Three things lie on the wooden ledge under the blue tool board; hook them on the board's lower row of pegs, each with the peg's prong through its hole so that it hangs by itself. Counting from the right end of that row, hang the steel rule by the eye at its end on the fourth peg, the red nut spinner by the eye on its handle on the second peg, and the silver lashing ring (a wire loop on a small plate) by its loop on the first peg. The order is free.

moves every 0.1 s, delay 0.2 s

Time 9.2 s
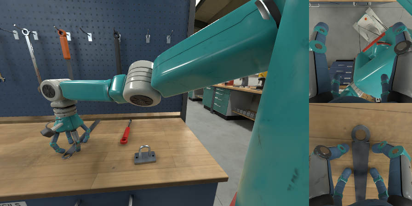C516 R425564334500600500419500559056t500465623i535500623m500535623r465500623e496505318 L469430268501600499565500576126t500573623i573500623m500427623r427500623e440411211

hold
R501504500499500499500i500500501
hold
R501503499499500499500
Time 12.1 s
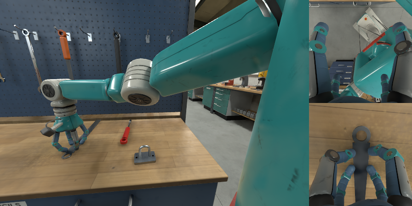C516 R425564334500600499419501558033t500479624i527500624m500526624r476500623e495504317 L469430268501600499565500576126t500573623i573500623m500427623r427500623e439411211

R502489487500499500500
R503482476501495501500
R504477468503489502500
R504473473506477503500
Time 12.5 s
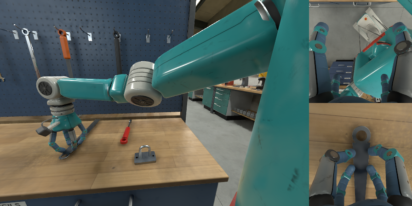C516 R426561330501600499418501557033t500479624i526500624m500526624r476500623e497505318 L469430268501600499565500576126t500573623i573500623m500427623r427500623e440411211

R504470485509467503500
R504468494511462503500
R504468498512461503500
R504467501513461502500
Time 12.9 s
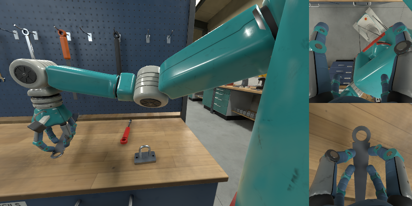C516 R427550321494599508403493522033t500479624i526500624m500526624r476500623e501507322 L469430268501600499565500576126t500573623i573500623m500427623r427500623e440411211

R505465503515462501500
R506461506516463499500
R506458508518463498500
R506455510519464497500
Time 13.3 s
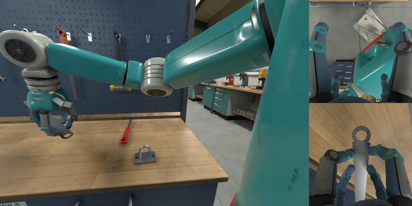C516 R429536322483596522407492463033t500479624i526500624m500526624r476500623e505501330 L469430268501600499565500576126t500573623i573500623m500427623r427500623e440411211

R507453511520465495500e509463516
R507449514522467493500
R507446516524469490500
R508445518525471487500
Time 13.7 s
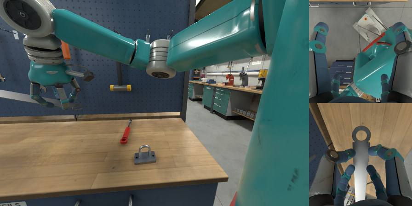C516 R431516327472589537440514421033t500479624i526500624m500526624r476500623e509488337 L469430268501600499565500576126t500573623i573500623m500427623r427500623e440411211

R508443520526474484500
R507443521527477481500e505450498
R507443522527480478500e506447494
R507445523526483475500e504452490
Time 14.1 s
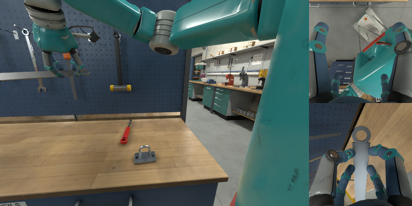C516 R434493336470577557483554418033t500479624i526500624m500526624r476500623e512469340 L469430268501600499565500576126t500573623i573500623m500427623r427500623e440411211

R506448523525486473500e501459487
R504454521523489474500e500461484
R503460519521491475500e499467483
R503466516519493476500
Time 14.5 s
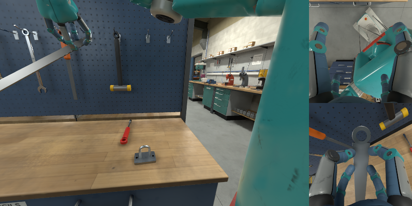C516 R436473346479562575523578442033t500479624i526500624m500526624r476500623e513448336 L469430268501600499565500576126t500573623i573500623m500427623r427500623e440411211

R503472514517495478500
R502478512514496482500
R501482510511497485500
R501486508509497488500
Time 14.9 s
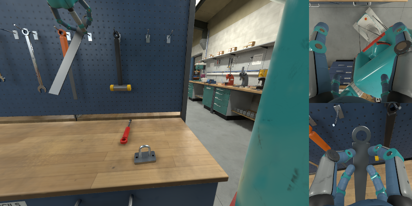C516 R437456355490542590559575471033t500479624i526500624m500526624r476500623e512437329 L469430268501600499565500576126t500573623i573500623m500427623r427500623e440411211

R500490505508498490500
R501494503
R501497500501499499500
R501498499500499500500
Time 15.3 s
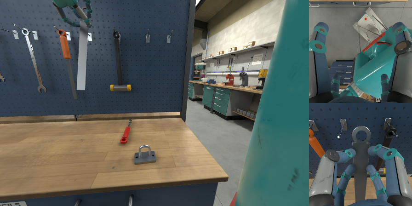C516 R437451358493531595573567483033t500479624i526500624m500526624r476500623e512434327 L469430268501600499565500576126t500573623i573500623m500427623r427500623e440411211

R501498499
hold
hold
hold
hold
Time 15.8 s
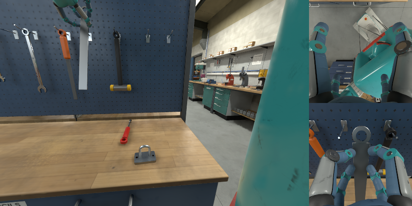C516 R437451359492531595573567484033t500479624i526500624m500526624r476500623e512434327 L469430268501600499565500576126t500573623i573500623m500427623r427500623e440411211

R501498498
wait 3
R491505504
R480511508500500499500
R474514510
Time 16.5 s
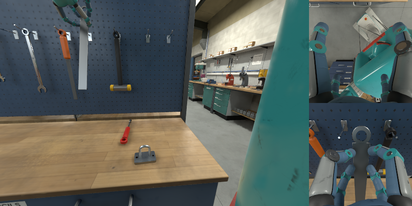C516 R437451358492531595573567484033t500479624i526500624m500526624r476500623e512434327 L469430268501600499565500576126t500573623i573500623m500427623r427500623e440411211

R475514511500500499500
R482510512
R488507513
R493505513
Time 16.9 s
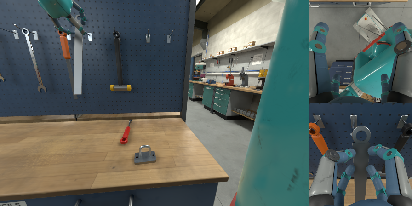C516 R427457363493532595574566483033t500479624i526500624m500526624r476500623e503440323 L469430268501600499565500576126t500573623i573500623m500427623r427500623e440411211

R497505513
R500505513502500500500
R501504512504500500500
R501504512506500501500
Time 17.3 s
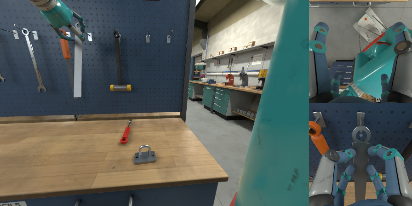C516 R423461369493532595574565483033t500479624i526500624m500526624r476500623e500444322 L469430268501600499565500576126t500573623i573500623m500427623r427500623e440411211

R500504513507500501500
R500504514509500501500
R500502513510500501500
R500502511509500500500
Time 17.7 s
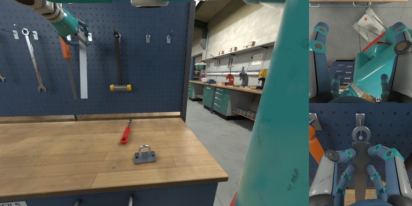C516 R423463374493525596573567488033t500479624i526500624m500526624r476500623e500447324 L469430268501600499565500576126t500573623i573500623m500427623r427500623e440411211

R500501509507500500500
R500500504504499500500
hold
hold
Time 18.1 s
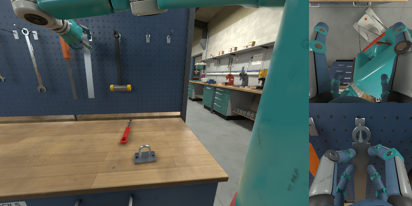C516 R423465380493511599573568497033t500479624i526500624m500526624r476500623e499450325 L469430268501600499565500576126t500573623i573500623m500427623r427500623e440411211

R501498499
Rt500519490i472500486
Rt500512494i480500491m500480491r518500492
R501498498t500498498i495500497m500496497r502500498
R501498497t500488499i507500499m500508499r491500500
R501498496501501501500t500486499i509500499m500510499r489500499
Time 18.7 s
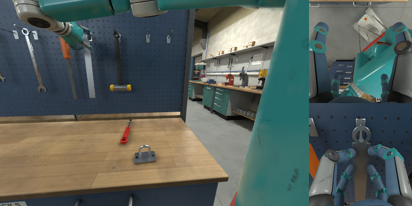C516 R423465380492510599573568499033t500479624i526500624m500526624r476500623e499450325 L469430268501600499565500576126t500573623i573500623m500427623r427500623e440411211

R502498492t500487500i510500500m500511500r488500500
R502499485500500500500t500494500i506500500m500506500r494500500
R503499475499500502500t500499500i502500500m500502500
R503500468497500506500e500490496
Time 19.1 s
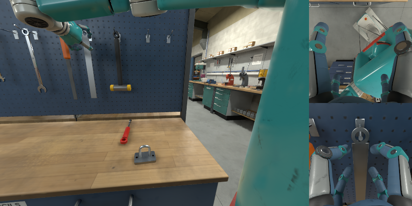C516 R423465379493509599572569499054t500466623i533500623m500533623r467500623e499450325 L469430268501600499565500576126t500573623i573500623m500427623r427500623e440411211

R505503469491501515500m500499500r501500500e503492500
R507507474485502525500
R509510480482503532500
R512513482480504534500
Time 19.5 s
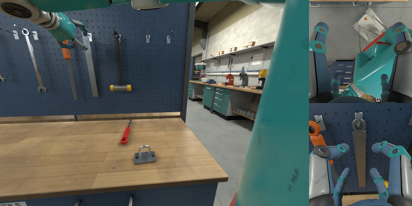C516 R424466367492515599564576494057t500465623i535500623m500535623r465500623e500447324 L469430268501600499565500576126t500573623i573500623m500427623r427500623e440411211

R515515483479505534500
R517517484478506534500
R519519485477507533500
R521522486476509532500
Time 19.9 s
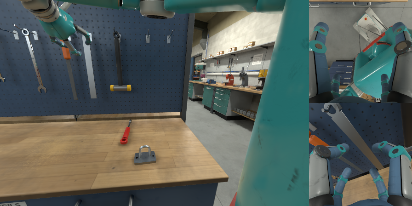C516 R429472358484537591521592466056t500465623i535500623m500535623r465500623e507450331 L469430268501600499565500576126t500573623i573500623m500427623r427500623e439411211

R522525487475512530500
R524527488474514528500
R526529488473516525500e527524517
R527532489473518523500
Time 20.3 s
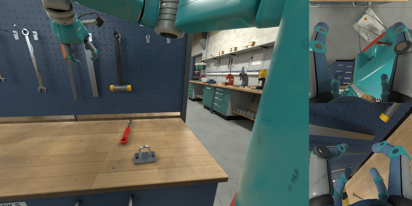C516 R437483352473558577473572436056t500465623i535500623m500535623r465500623e517459341 L469430268501600499565500576126t500573623i573500623m500427623r427500623e439411211

R528534490473522520500
R528537492472525517500
R527538493473527514500
R526539495474529511500
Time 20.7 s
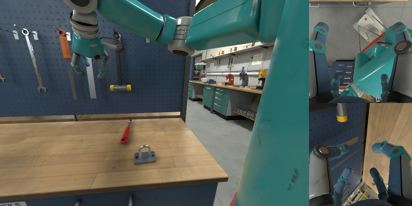C516 R447495347468573561440534428056t500465623i535500623m500535623r465500623e529471348 L469430268501600499565500576126t500573623i573500623m500427623r427500623e440411211

R525540496476532507500
R523540497478533504500
R519540498480534503500
R517539499481535501500
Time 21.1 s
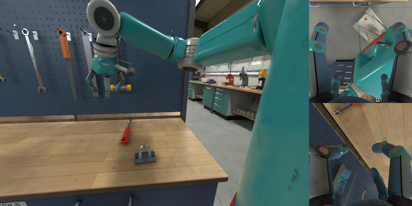C516 R460515344476589539409492460056t500465623i535500623m500535623r465500623e538484350 L469430268501600499565500576126t500573623i573500623m500427623r427500623e439411211

R514536500483533499500
R511533501486530499500
R508530502488528498500
R506527502490525498500
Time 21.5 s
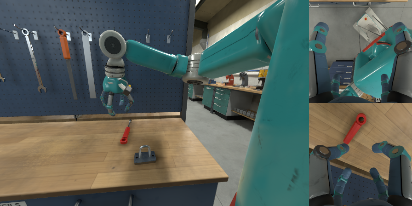C516 R468532343490597521402487513056t500465623i535500623m500535623r465500623e542496349 L469430268501600499565500576126t500573623i573500623m500427623r427500623e439411211

R504523502491521498500
R503519502492518499500
R502515502494514499500
R501511502496511499500
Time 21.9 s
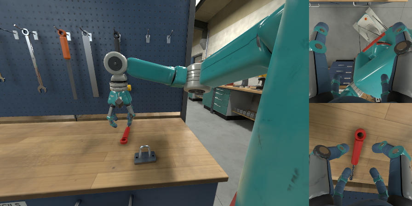C516 R471545344498600507414495550056t500465623i535500623m500535623r465500623e543503347 L469430268501600499565500576126t500573623i573500623m500427623r427500623e440411211

R501506501498506500500
hold
hold
R500498499
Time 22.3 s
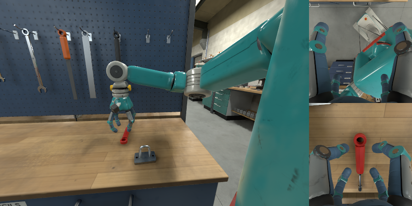C516 R471550345500600500423500564056t500465623i535500623m500535623r465500623e543507345 L469430268501600499565500576126t500573623i573500623m500427623r427500623e440411211

hold
hold
R501500501
R501507508499500500500t500502499i496500499m500496499r504500499
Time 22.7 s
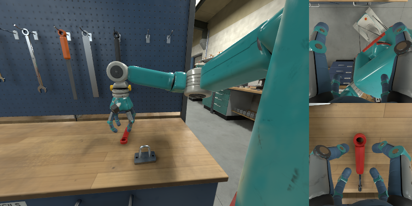C516 R471550345500600500423500564056t500465623i535500623m500535623r465500623e543507345 L469430268501600499565500576126t500573623i573500623m500427623r427500623e440411211

R501516515499500499500t500506499i491500498m500491498r509500498
R500520514t500501500i498500500m500497500r503500500
R500520510t500499501i502500501m500502501r497500501
R501517505499500500500m500505501
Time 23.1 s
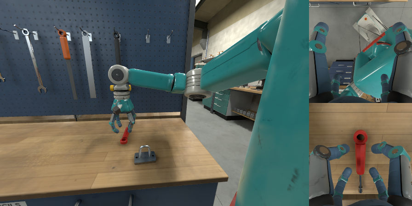C516 R471554348500600499423501564051t500467622i532500622m500532622r468500622e543507345 L469430268501600499565500576126t500573623i573500623m500427623r427500623e440411211

R501514501
R500507500
hold
hold
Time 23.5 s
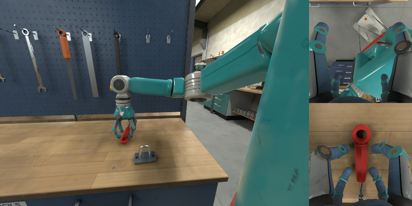C516 R471562351501600498423502564054t500466623i533500623m500533623r466500623e543510344 L469430268501600499565500576126t500573623i573500623m500427623r427500623e440411211

R501498499
hold
hold
hold
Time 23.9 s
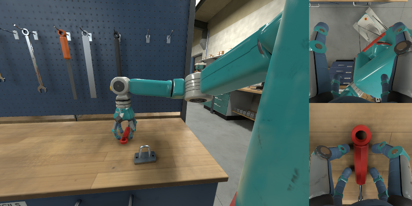C516 R471563351501600498423502564054t500466623i534500623m500534623r466500623e543510344 L469430268501600499565500576126t500573623i573500623m500427623r427500623e440411211

hold
hold
hold
hold
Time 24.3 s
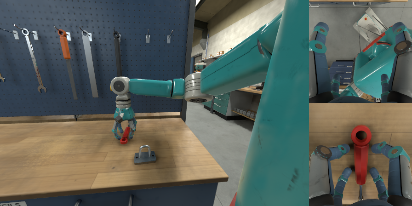C516 R471563351501600498423502564055t500466623i534500623m500534623r466500623e543510344 L469430268501600499565500576126t500573623i573500623m500427623r427500623e440411211

Rt500502500i498500500m500499500r502500500
Rt500505500i495500500m500496500r505500500
hold
Rt500505500i495500500m500496500r505500500
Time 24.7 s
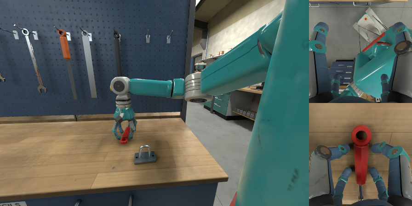C516 R471563351501600498423502564054t500466623i534500623m500534623r466500623e543510344 L469430268501600499565500576126t500573623i573500623m500427623r427500623e440411211

Rt500505500i495500500m500496500r505500500
Rt500505500i495500500m500496500r505500500
Rt500505500i495500500m500496500r505500500
Rt500505500i495500500m500496500r505500500
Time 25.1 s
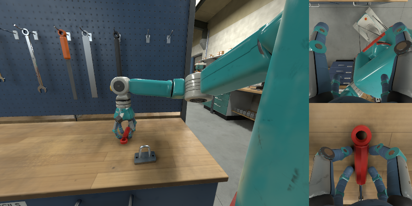C516 R471563351501600498423502564044t500473623i528500623m500530623r471500623e543510344 L469430268501600499565500576126t500573623i573500623m500427623r427500623e440411211

Rt500505500i495500500m500496500r505500500
Rt500499500i500500499m500496500r503500500
Ri501500499m500496500r500500499
Rt500506497i492500497m500495498r507500497
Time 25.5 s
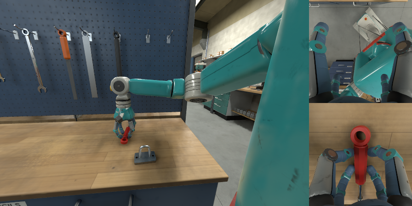C516 R471563351501600498423502564035t500477624i524500624m500526623r476500623e543510344 L469430268501600499565500576126t500573623i573500623m500427623r427500623e440411211

Rt500514494i483500493m500487494r516500493
Rt500519492i475500489m500478489r525500488
Rt500518492i475500488m500477488r524500488
hold
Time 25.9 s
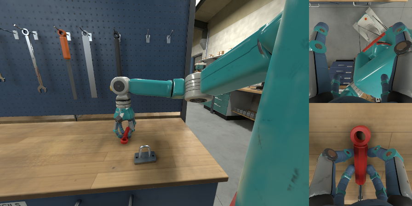C516 R471563351501600498423502564032t500478623i523500622m500523623r478500623e543510344 L469430268501600499565500576126t500573623i573500623m500427623r427500623e440411211

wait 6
R500498500
hold
hold
R501489496501499500500
R501479493501497501500i476501487m500478489r522501488
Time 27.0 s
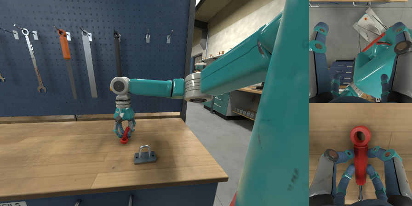C516 R471563351501600498423502564029t500480623i522500622m500522622r480500622e542510344 L469430268501600499565500576126t500573623i573500623m500427623r427500623e440411211

R502472490503489501500i476501487r522501488
R503470488506480501500i476501488r522501489
R504470489508471501500i476501488r522501489
R504472491510465501500i476502488r522502489
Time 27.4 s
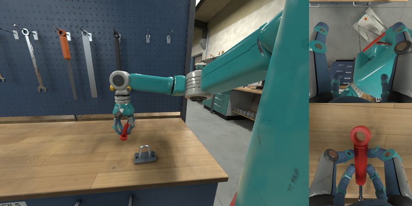C516 R471556348500600500419500558029t500480623i522500622m500522622r480500622e543508345 L469430268501600499565500576126t500573623i573500623m500427623r427500623e440411211

R505472494511463500500i476502487r522502488
R506470496512462498500i476502487r522502488e508476508
R506467498513462497500i476502487r522502488
R507465499514463496500i476502487r522502488
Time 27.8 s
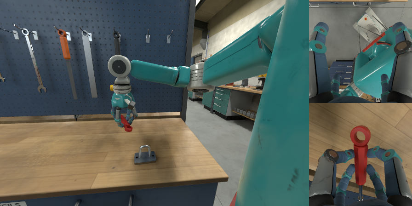C516 R473544345495599513401493512029t500480623i522500622m500522622r480500622e546501348 L469430268501600499565500576126t500573623i573500623m500427623r427500623e440411211

R508464500515464494500i476502487r522502488
R508461501515464493500i476502487r522502488
R509459502516464491500i476502487r522502488
R510457504518465490500i476502487r522502488
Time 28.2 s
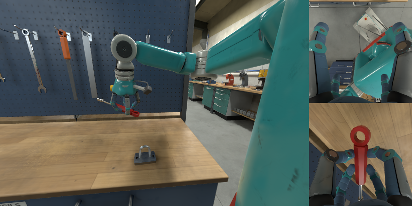C516 R475530345489595529410503457029t500480623i522500622m500522622r480500622e550490351 L469430268501600499565500576126t500573623i573500623m500427623r427500623e439411211

R510456505518467489500i476502487r522502488
R510454507519468487500i476502487r522502488
R510453508520468486500i476502487r522502488
R510451509521469485500i476502487r522503488
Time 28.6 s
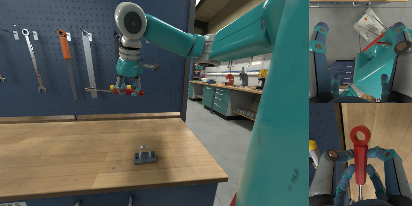C516 R479512348482587545445530422029t500480623i522500622m500522622r480500622e554477352 L469430268501600499565500576126t500573623i573500623m500427623r427500623e439411211

R511451511523471483500i476503487r522503488
R511451512524473482500i476503487r522503488
R510452513524475481500i476503487r522503488
R509453514524477481500i476503487r522503488
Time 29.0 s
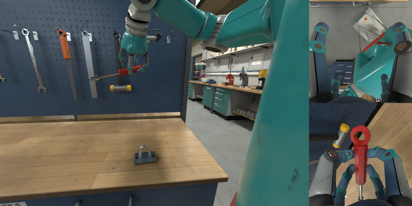C516 R483491352476575562494562422029t500480623i522500622m500522622r480500622e560464351 L469430268501600499565500576126t500573623i573500623m500427623r427500623e439411211

R508457514524480481500i476503487r522503488
R507462514523483482500i476503487m500479490r522503489
R505468513521486484500i476503487r522503489
R504473512519488485500i476503487r522503488
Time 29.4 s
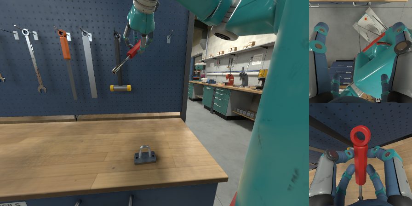C516 R486472359470557576536581454029t500480623i522500622m500522622r480500622e567455348 L469430268501600499565500576126t500573623i573500623m500427623r427500623e439411211

R503479510517491487500i476503487r522503488
R503483509514493489500i476503487r522503488
R501487507512494492500i476503487r522503488
R501489505510496494500i476503487r522504488
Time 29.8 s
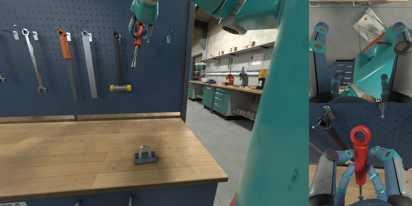C516 R488460365467541585560579486029t500480623i522500622m500522622r480500622e572452346 L469430268501600499565500576126t500573623i573500623m500427623r427500623e439411211

R501494502i476504487r522504488
Ri476504487r522504488
R501498500500500500500i476504487r522504488
Ri475504487r522504489
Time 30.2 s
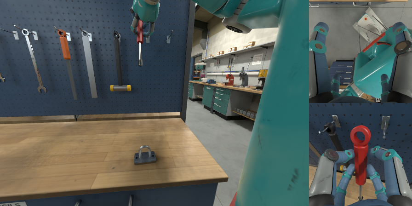C516 R488456367465532588568573500029t500480623i522500622m500522622r480500622e574451346 L469430268501600499565500576126t500573623i573500623m500427623r427500623e439411211

Ri475504487r522504489
R501499499i475504487r522504489
R505501502i475504487r522504489
R509504506i475504487r522504488
R512505508500501500500i475504487r522504488
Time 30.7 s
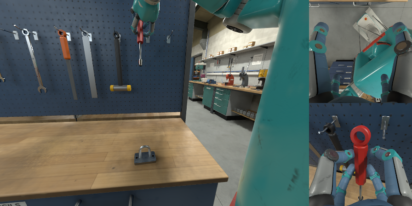C516 R488455368465532588568573500029t500480623i522500622m500522622r480500622e574451346 L469430268501600499565500576126t500573623i573500623m500427623r427500623e439411211

R513505507i475504487r522504488
R512505507i475504487r522504488
R510505508499500500500i475504487r522504488
R507505510i475504487r522504488
